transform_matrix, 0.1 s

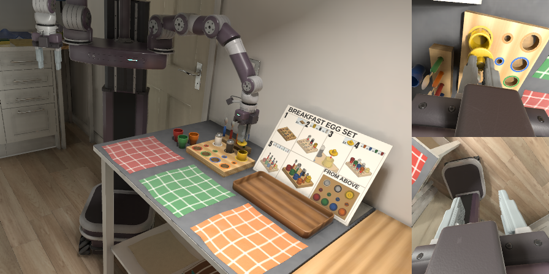R 327 -221 1116, 0 1 -100, 0 -100 -1, 55. L 429 559 921, -1 0 -100, 61 -79 -1, 13. Base. Camera 1655 275 1474, -90 10 -42, 6 99 11
right matrix: 1.000 0.003 -0.001 0.327 0.003 -1.000 0.007 -0.221 -0.001 -0.007 -1.000 1.116; gripper: 0.055
left matrix: 0.793 0.609 -0.012 0.429 0.609 -0.793 -0.002 0.559 -0.011 -0.006 -1.000 0.921; gripper: 0.013
base: 0.000 0.000 0.000

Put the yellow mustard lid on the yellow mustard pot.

right matrix: 1.000 0.003 -0.002 0.327 0.003 -1.000 0.007 -0.221 -0.002 -0.007 -1.000 1.116
left matrix: 0.794 0.608 -0.006 0.436 0.608 -0.794 0.006 0.568 -0.001 -0.008 -1.000 0.903; gripper: 0.000
